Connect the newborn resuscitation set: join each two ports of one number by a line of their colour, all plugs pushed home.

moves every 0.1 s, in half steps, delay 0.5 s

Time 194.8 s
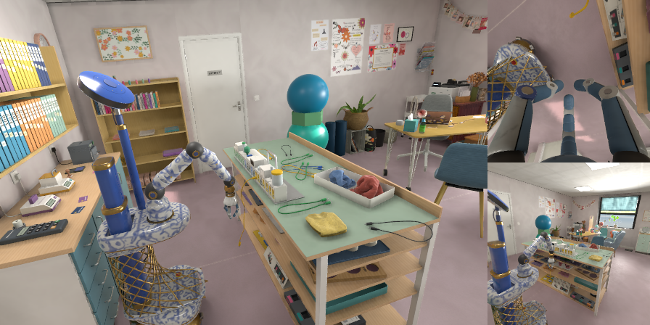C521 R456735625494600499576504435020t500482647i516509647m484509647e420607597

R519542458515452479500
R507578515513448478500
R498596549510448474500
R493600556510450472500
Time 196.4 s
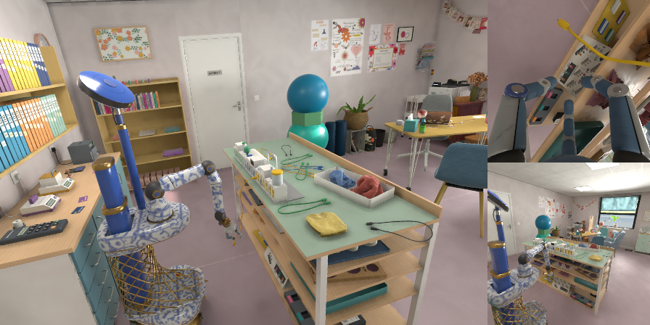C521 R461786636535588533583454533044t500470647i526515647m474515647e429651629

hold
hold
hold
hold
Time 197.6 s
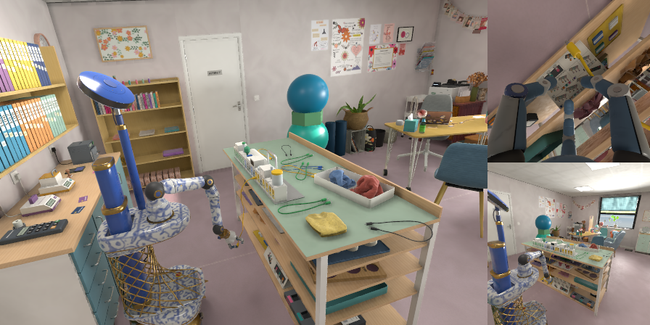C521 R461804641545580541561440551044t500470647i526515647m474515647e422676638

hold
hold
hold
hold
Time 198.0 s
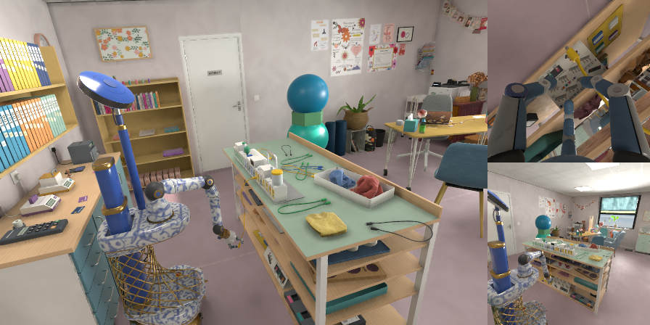C521 R461804641545580541561440551044t500470647i526515647m474515647e422676638

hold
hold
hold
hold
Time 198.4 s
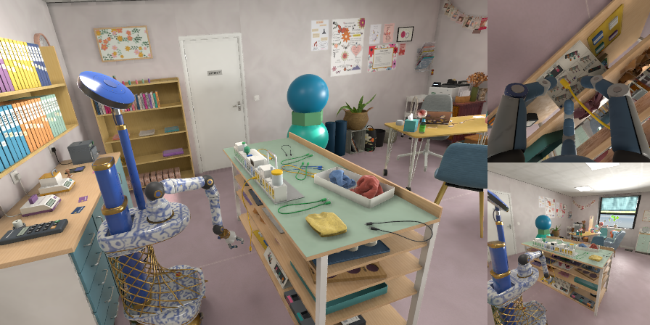C521 R461804641545580541561440551044t500470647i526515647m474515647e422676638

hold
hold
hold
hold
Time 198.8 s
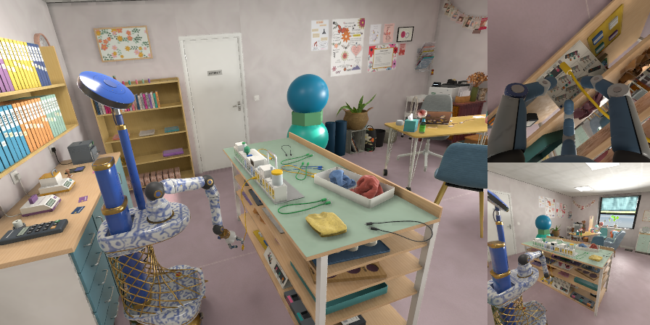C521 R461804641545580541561440551044t500470647i526515647m474515647e422676638

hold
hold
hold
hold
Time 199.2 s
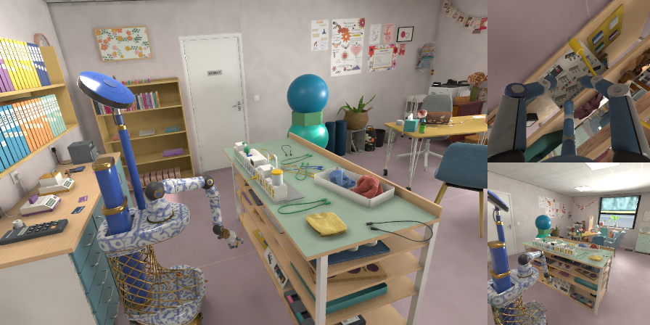C521 R461804641545580541561440551044t500470647i526515647m474515647e422676638

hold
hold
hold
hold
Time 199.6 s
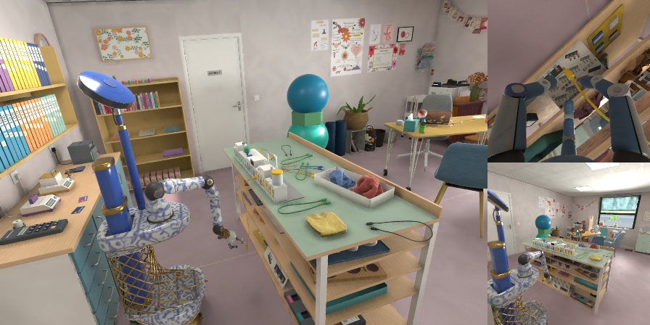C521 R461804641545580541561440551044t500470647i526515647m474515647e422676638

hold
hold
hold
R507508503497498507500
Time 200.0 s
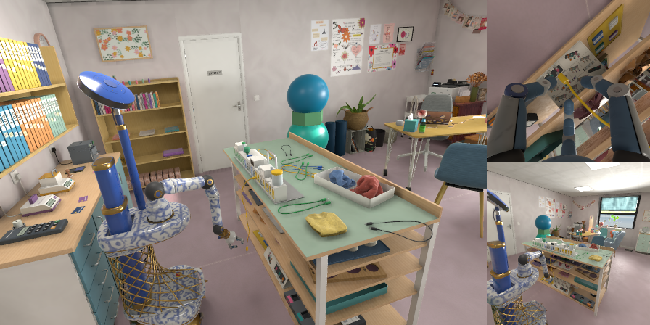C521 R461804641545580541561440551044t500470647i526515647m474515647e422676638

R515516506492498515500
R522526509487500522500
R524532510486500525500
R522532513
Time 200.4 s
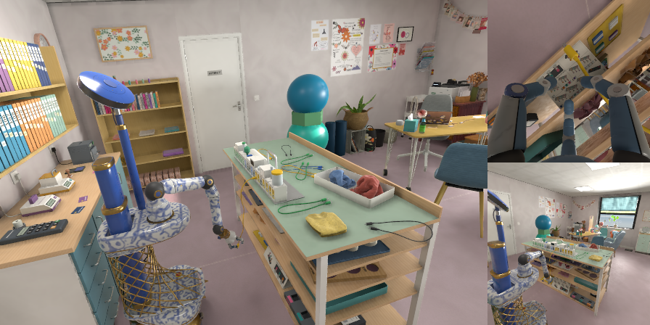C521 R461804641545580541561440551044t500470647i526515647m474515647e422676638

R516530512497500505500
R507518507
R502504502
hold
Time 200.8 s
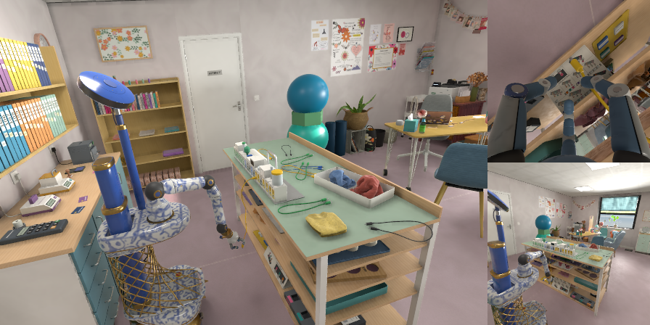C521 R463807642538584538565446554044t500470647i526515647m474515647e425676635

hold
R500500500
hold
hold
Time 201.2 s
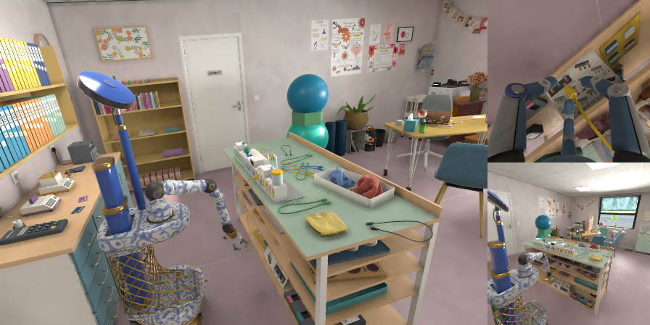C521 R467814645530589534569455557044t500470647i526515647m474515647e427680630

hold
hold
hold
hold
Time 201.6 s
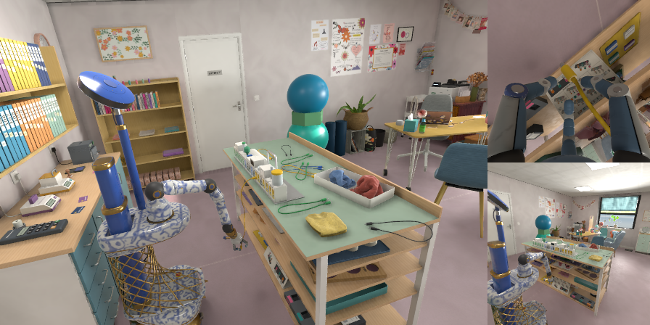C521 R467814645530589534569455557044t500470647i526515647m474515647e427680630

hold
hold
R498502502500500502500i499499500m501499500
R487508510503498508500t500505500i495497500m504497500
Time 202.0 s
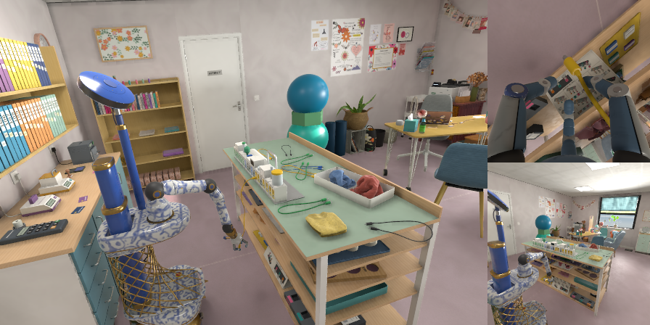C521 R467814645530589534569455557044t500470647i526515647m474515647e427680630

R477516520506498511500t500508500i493496500m507496500
R475520522506500513500t500512500i489494500m511494500
R477516522506500513500t500512500i489493500m511494500
R486508512t500509500m508495500
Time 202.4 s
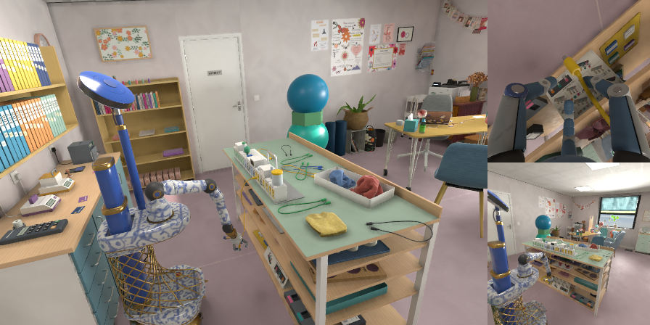C521 R467814645530589534569455557044t500470647i526515647m474515647e427680630

R495502505503500504500t500506496i491494494m508495495
Rt500513491i481488486m516491488
Rt500520486i474483478m522487481
Rt500521487i477482480
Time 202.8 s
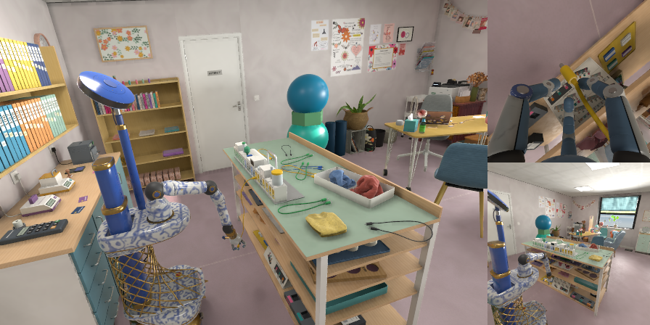C521 R464817648524590537571458556032t500476647i521512647m479512647e428682626

Rt500513493i484489488m513494492
Rt500515492i481488486m515493490
Rt500495505i505502506m493506508
Rt500496504i504501505m494506507
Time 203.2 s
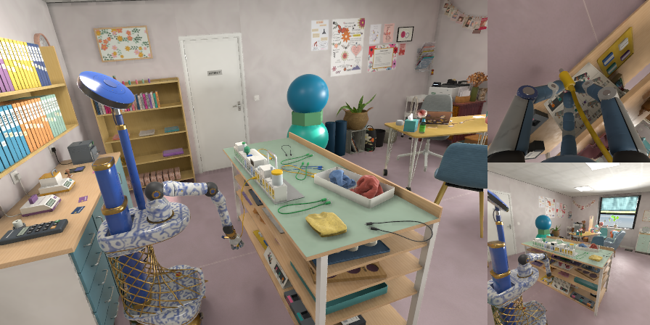C521 R462818651520590539574460554009t500484646i511510645m493504642e429683624

Rt500499503m495505506
Rt500505498i493495496m505498498
R500496500t500516492i481488487m518490488
R500484500t500502499i498498499m502499499
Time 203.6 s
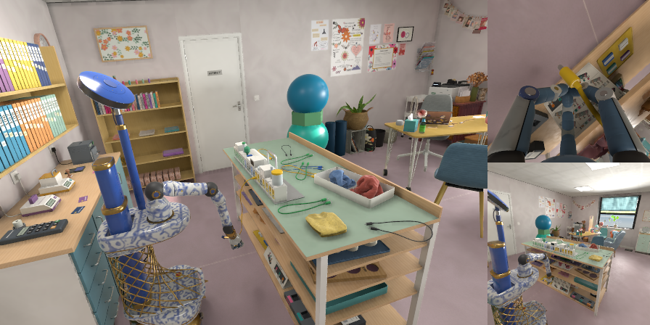C521 R462818651520590539574460554000t500491642i505505641m496500639e429683624

Rt500506497i492496495m508496495
Rt500497502i504503502m497503502
Rt500498502i503502502
hold
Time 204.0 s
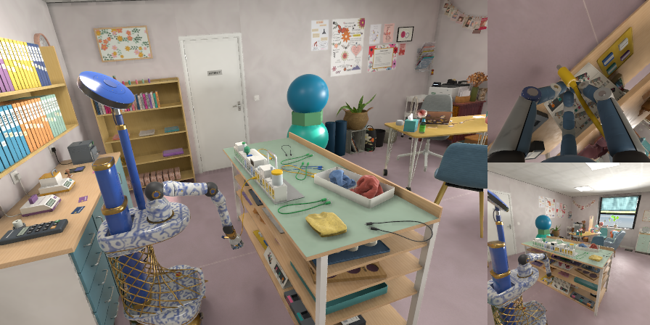C521 R462818651520590539574460555003t500489646i507505646m492504645e430683624

Rm499501501
hold
hold
R488488498498510500500t500496500i504502500m497502500
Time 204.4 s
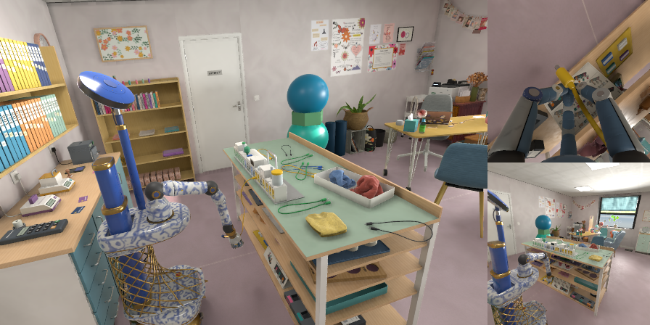C521 R461816651520590539574460555000t500491645i506503645m493503645e430681624

R477474496494520499500t500491500i508505500m492505500
R471464495489528498500t500486500i513508500m488507500
R466460491489534498500t500485499i514508500m486508500
R464458492489534498500
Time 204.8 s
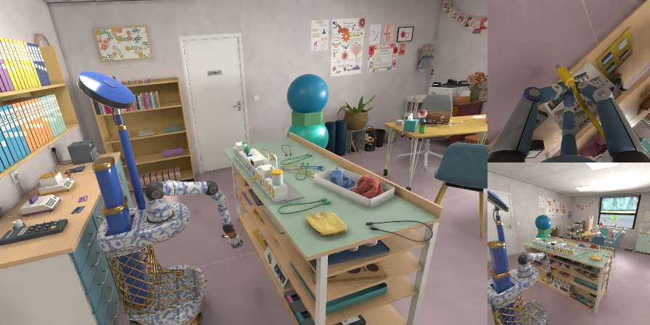C521 R461816651520590539574460555005t500489647i509505647m491505646e430681624

R466460491489534498500t500494500
R471466495492528499500
R479474495494522499500i501501500
R488486498496512499500
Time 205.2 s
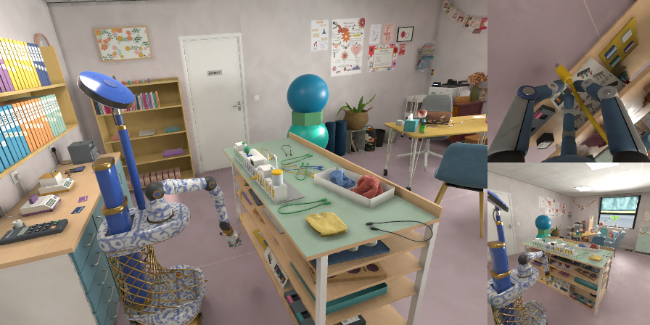C521 R457812650525591532580462546021t500480647i516509646m484509646e426674633

hold
hold
hold
hold
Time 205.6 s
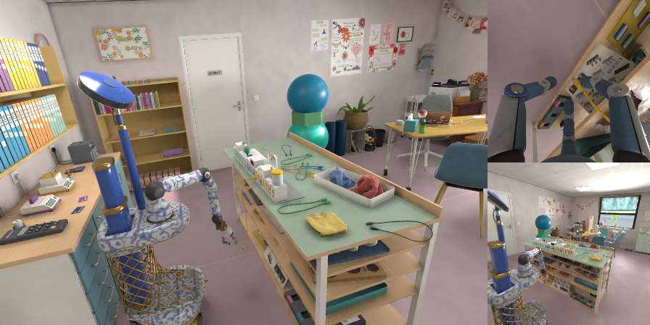C521 R450804647531593520588464530043t500470646i525514646m475515646e417665646

hold
hold
hold
hold
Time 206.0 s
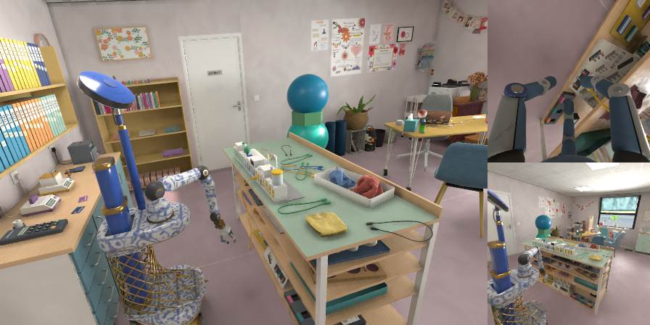C521 R448802647533593515590464524044t500469647i526515646m474515646e414664649

hold
hold
hold
hold
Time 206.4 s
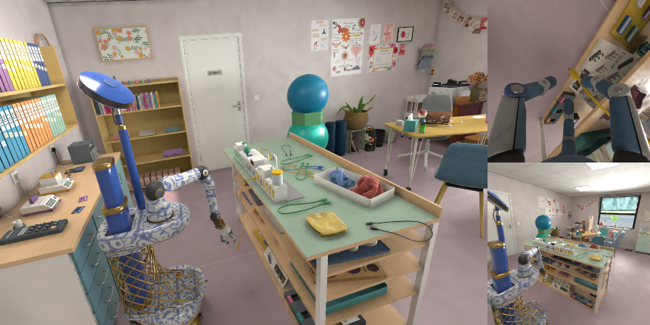C521 R448802647533593515590464525044t500469647i526515646m474515646e414664649

hold
R513512504500500502500
R524524510501500504500
R529534515503500504500
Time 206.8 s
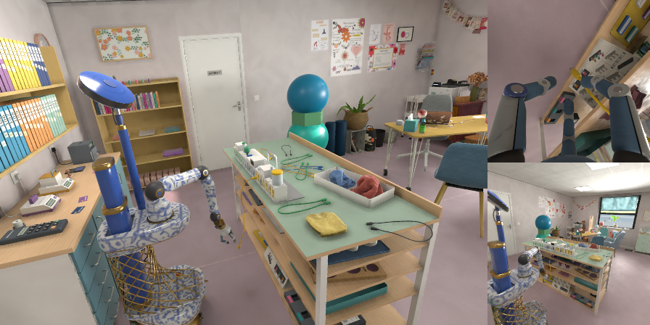C521 R448802647533593515590464525044t500469647i526515646m474515646e414664649

R529538515503500504500
R524538510
R513530508
R505516503
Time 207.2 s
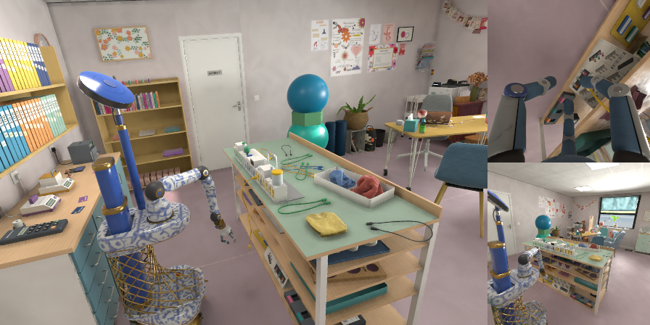C521 R449803647532593515590465525044t500469647i526515646m474515646e415665648

R502504502
hold
hold
hold
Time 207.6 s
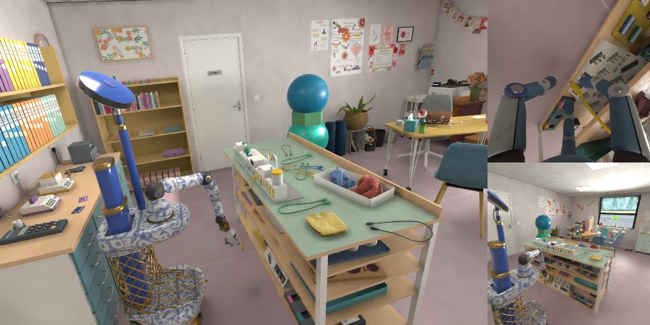C521 R455810650530594516591467524044t500469647i526515646m474515646e419672643

hold
hold
hold
hold
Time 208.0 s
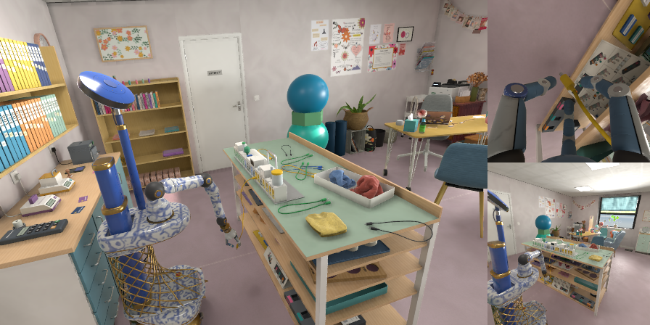C521 R456813651530594516591467524044t500469647i526515646m474515646e419675642

hold
hold
hold
R516510501501500496500t500503500i498499500m502499500
